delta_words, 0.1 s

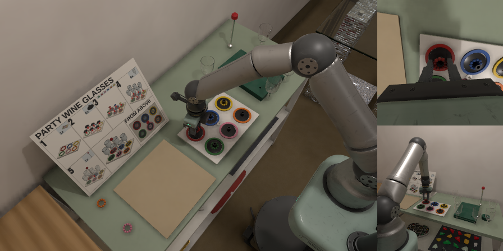R 22 926 561, 0 100 0, 45 0 89, 31. Camera 976, -1 85 53, 100 1 0

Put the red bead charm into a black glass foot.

R down 11 tipaway 0 close 9
